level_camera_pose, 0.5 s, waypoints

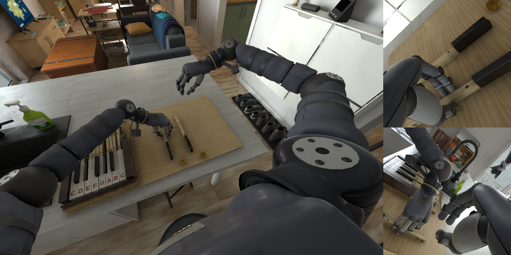R -25 364 471, -41 90 -14, -86 -43 -28, 14, tips 15 32 124, 24 61 125, 6 61 126, -10 40 66, -21 39 59. L -132 557 394, 3 100 1, -94 3 -35, 14, tips 15 -33 124, 24 -61 125, 6 -61 125, -10 -40 66, -22 -39 60. Base. Camera 1497, 0 79 62, 100 0 0
R494591368459590486414457472014t500500500i500500500m500500500r500500500l500500500 L467639349503600501406503465014t500500500i500500500m500500500r500500500l500500500 B500500500

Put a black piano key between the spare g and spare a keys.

Rt500500501 L467639349503600501406503465000t500495499i500505500m500505499
